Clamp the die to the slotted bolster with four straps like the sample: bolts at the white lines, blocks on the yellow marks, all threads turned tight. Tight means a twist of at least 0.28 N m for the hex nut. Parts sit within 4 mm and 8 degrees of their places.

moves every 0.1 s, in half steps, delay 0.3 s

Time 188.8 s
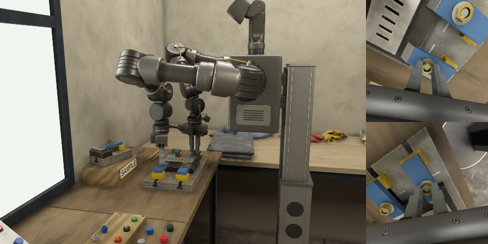C511 R515612625499600500573500431018e493503666 L479612587499600500488500401018e461509539

R502500498500610498500 L502500500500610498500e504486506
R502500498500610500500 L502500498500608498500
R502500500500612500500e500492494 L502500498500612500500
R502500500498610500500 L502500498498612500500
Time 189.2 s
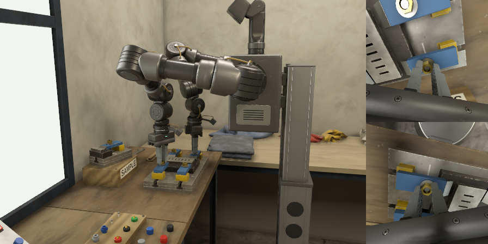C511 R515612625499600499499499400018e494502666 L479612587499600500419499442018e462506541

R502500500498610500500 L502500500498610500500
R500500498500610498500e502494496 L502500500498610498500e504484510
R500500498500610498500 L502500500500610498500
R502500498500610500500 L502500498500610500500
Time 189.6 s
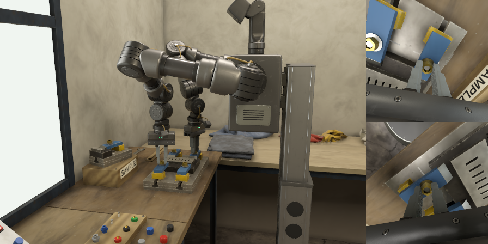C511 R515612625499600500433499426018e494501665 L479612587499600500401499510018e462504542

R502500500498608500500e500496498 L502500500500610500500e502500500
R500500500498612500500 L502500500498612500500
R500500500500612500500 L502500500498610500500
R500500500500608500500 L502500500498608498500
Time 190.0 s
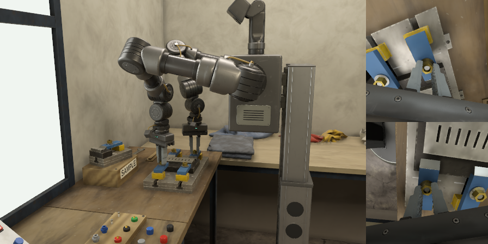C511 R515612624499600500400499508018e494500664 L479612587499600501448499585018e463501544

R500500500500572500500 L502500498498574498500
R500498500500530500500 L502500498500530500500
L502500500500506500500
L500500500
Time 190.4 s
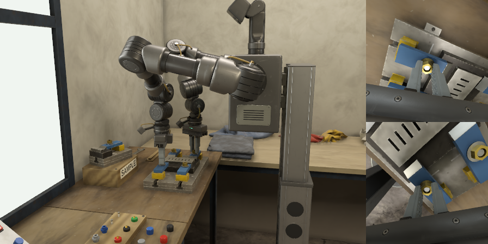C511 R515612624500600500435500576018e494500664 L479612587500600500524500597018e464500545

hold
R500500500500500500512 L500500500500500498512
hold
hold
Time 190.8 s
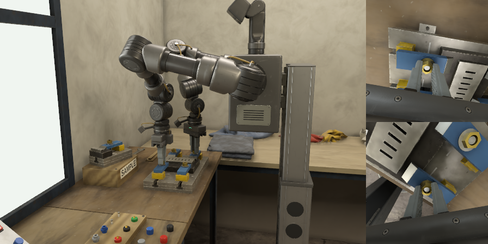C511 R515612624500600500440500580018e494500664 L480612587499600500530500595018e464500545

hold
R502500500500496502500 L502500500500496500500
R500500500500460500500e500496498 L500500500500458500500
R500500500500414500500 L500500500500412500500
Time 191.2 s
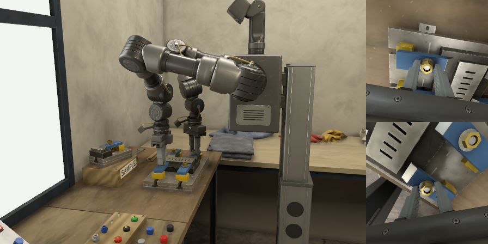C511 R515612624500600500440500580030e494500664 L480612587500600500530500595030e464500545

R500500500500388500500 L500500500500388500500
R500500500500380500500e500502504 L500500500500382500500
R500500500500378500500 L500500500500378500500
R502500500502380500500 L500500500500380500500
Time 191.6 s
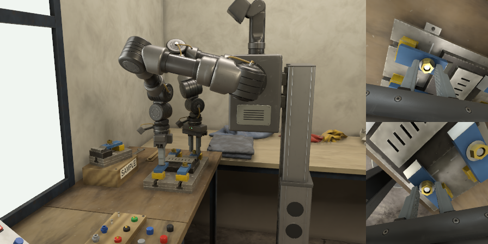C511 R515612624499600500413500549030e494500665 L480612587500600500488500599030e463502544

R502500500502380500500e500504500 L500500500500380500500e494512492
R500500500500380500500 L500500500500380500500
R500500500500382500500e500502504 L500500500500382500500
R500500500500380500500 L500500500500380502500
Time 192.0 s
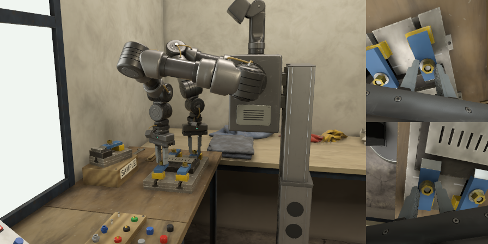C511 R515612625500600500408500461030e494501665 L480612587500600500414500552030e462506541

R500500500500382500500 L500500500500382502500
R500500500500380500500e500502502 L502500500502380500500e496512494
R500500500500380500500 L500500500502380500500
R500498500500380500500 L500500500500380500500
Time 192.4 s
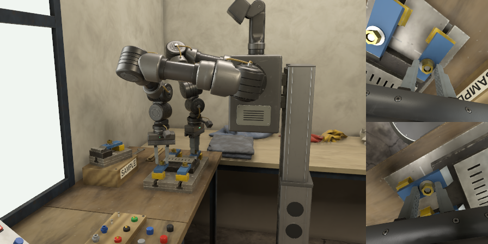C511 R515612624500600500473500404030e494502666 L479612587500600500406500465030e461510539

R500500500500382500500 L500500500500382500500
R500500500500382500500e500502500 L500498500500382500500e498512494
R500500500500380500500 L500500500500380500500
R502500500500380500500 L502500500502380500500
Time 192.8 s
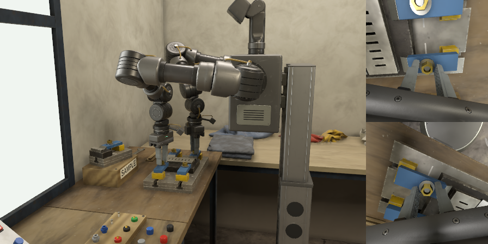C511 R515612624500600500558500418030e493503667 L480612587500600500468500405030e460513538

R502500500500378500500e500504502 L502500500502378500500e498512494
R500500500500380500500 L500500502500380498500
R500500500500380500500 L500500500500380498500
R500500500500382500500e500504502 L500500500500382500500e498504498
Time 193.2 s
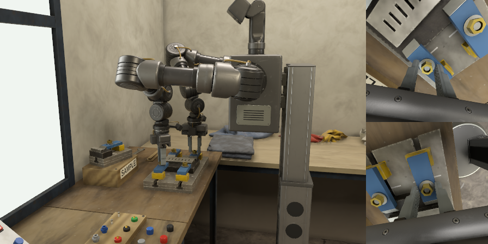C511 R515612624500600500600500494030e493504667 L480612587499600500554501416030e460516537

R500500500500394500500 L500500500500394500500e502484508
R500498500500412500470 L500500500500412500470
R500500500500444500500 L502500500500444500500
R500500500
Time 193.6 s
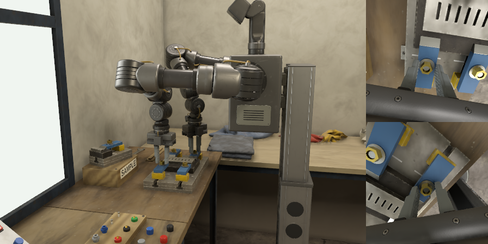C511 R515612624500600500568501574030e493505668 L479612587500600500599500489030e460516537

hold
R500500500500504500500 L500500500500504500500
R500500500500540500500 L500500500500540500500
R500500500500588500500e500494494 L500500500500588500500e504484502
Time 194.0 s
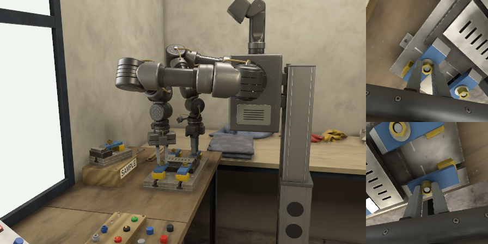C511 R515612625500600499539501592018e493505669 L480612587500600500597500522018e460517537

R500500500500614500500 L500500498500614500500
R500500500500620502500 L500498500500620500500
R500500500500618502500e500494492 L500500500500618500500e502482508
R500500500500620500500 L500500500500620502500
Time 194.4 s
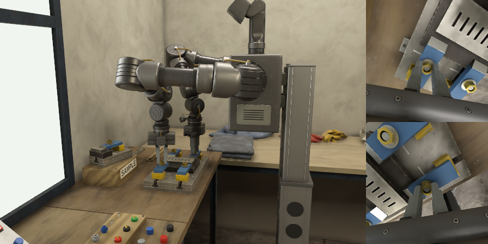C511 R515612624500600500574500567018e493504668 L480612587500600500598500479018e460515537

R500500502500620500500 L502500500500620502500
R500500502500618500500e502492492 L500500500498618500500
R500500500500620500500 L500500500498620500500
R500500500500622500500 L500498500500622500500e504480508
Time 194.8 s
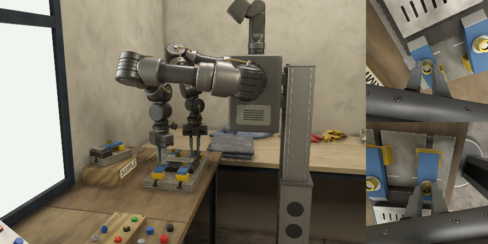C511 R515612624500600500599500484018e493504668 L480612587500600500545500411018e460511539

R500500500500620500500 L500498500500620500500
R500500500500618500500 L502500500500618500500
R502500500500618500500e500492492 L502500500500618500500e506484508
R502500500500620500500 L502498500500618500500
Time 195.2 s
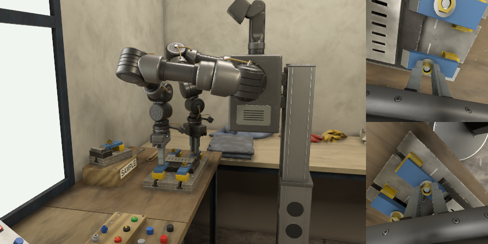C511 R515612625500600500549500413018e493503667 L479612587500600500458500409018e461508540

R502500500500622500500 L502498500500622500500
R502500498500618500500e500496494 L502500500500620500500e504482508
R502500498500620500500 L502500500498620498500
R502500498498622500500e500494496 L502500498498620500500
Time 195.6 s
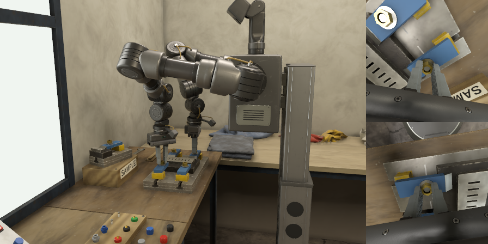C511 R515612625499600500462499407018e494502666 L479612587499600500403499475018e462505542

R502500500498620500500 L502498498500620500500
R500500500500614498500 L502500498500616498500e500504498
R500500498500580498500 L502500500498582498500e496510492
R502500498500534500500
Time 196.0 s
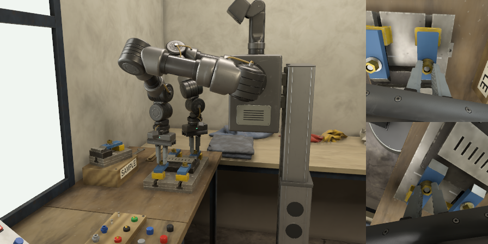C511 R515612625499600499404499471018e494500664 L480612587499600500420499560018e463501544

R502500500 L502500498500506500500
hold
hold
R502500500500500498512 L502500500500500498512
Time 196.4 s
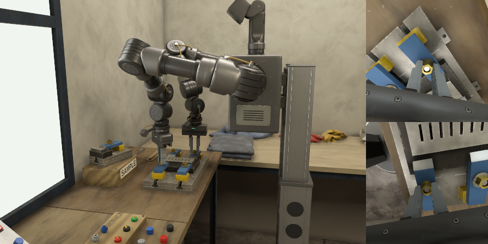C511 R515612624499600500402499518018e494500664 L479612587499600500456500590018e463502544

hold
hold
R500498500 L500498500
R500498500500496500500 L500498500498496500500
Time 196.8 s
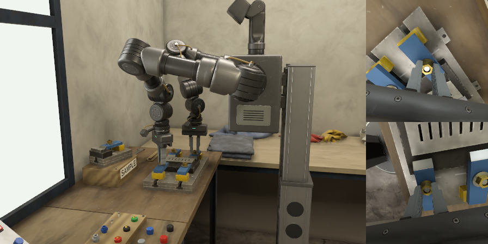C511 R515612625499600500402499518026e494500664 L479612587499600501457499590018e463503543

R500500500500462500500 L498500500500460500500
R500500500500418500500e500502500 L500500500500416500500
R500500500500392500500 L500500500500392500500
R500500500500388500500 L500500500500388500500
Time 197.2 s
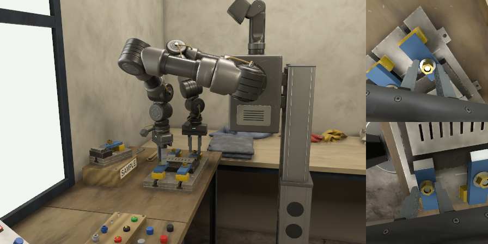C511 R515612624500600500401500513030e494500665 L480612587500600500453500588030e463503543

R500500500500386500500e500504500 L500500500502386500500
R500500500500386500500 L500500500502388500500
R500500500500386500500 L500500500500388500500e498510498
R500500500500388500500 L500500500500388500500
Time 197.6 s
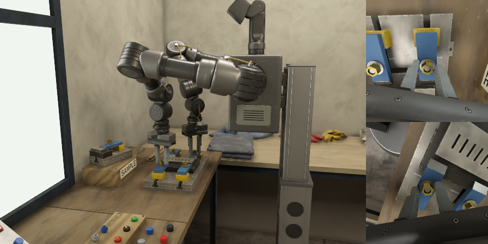C511 R515612625500600500421500439030e494501666 L480612587500600500404500528030e462507541

R500500500500386502500e500502498 L502500502500384500500
R500500500500386502500 L502500500500386500500
R500500500502384500500 L500500500500386500500
R500500500502386500500e500504502 L500500500502386500500e496512494
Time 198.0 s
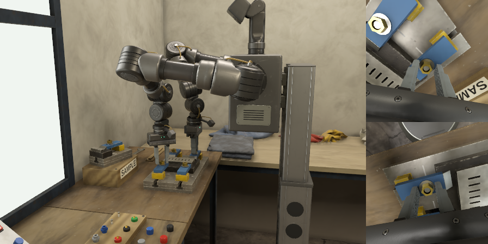C511 R515612624500600500483500401030e494502666 L479612587500600500410500456030e461509540

R500500500500386500500 L500500500502386500500
R502498500500388500500 L500498500500388500500
R502500500500412500500e500502500 L500500500500410500500
R500500500500438500470 L500500500500438500470
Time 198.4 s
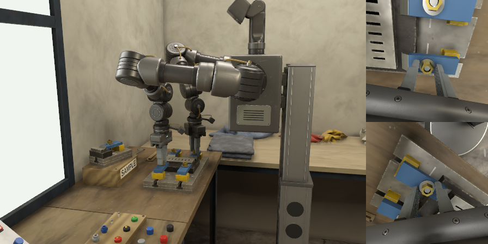C511 R515612625499600500571501430030e493503667 L480612587500600500485500401030e460513538

R500500500500468500500 L502500500500468500500
R500500500500490500500
L500500500
hold
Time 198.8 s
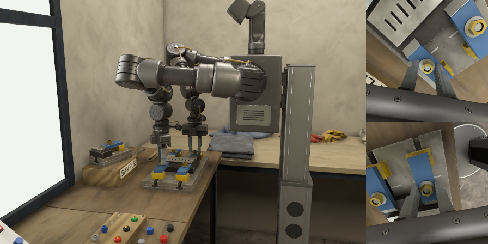C511 R515612624499600500598501480030e493503667 L480612587500600500542500409027e460515537

hold
R500500500500504500500 L500500500500504500500
R500500500500538500500 L500500500500536500500
R500500500500584500500 L500500500500578500500e502486504
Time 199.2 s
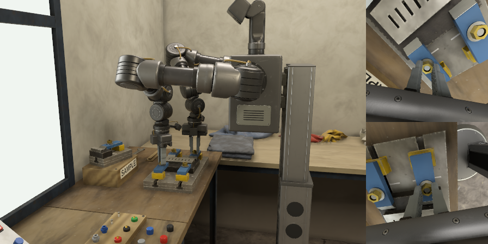C511 R515612624499600500598501482018e493504667 L480612587499600500544500410018e460515537

R500500500500608500500 L502500498500602500500
R500500500500614500500e500492494 L502500500498608500500
R500500500500614500500 L502500500498608500500
R500500500500614500500 L502500498500608500500
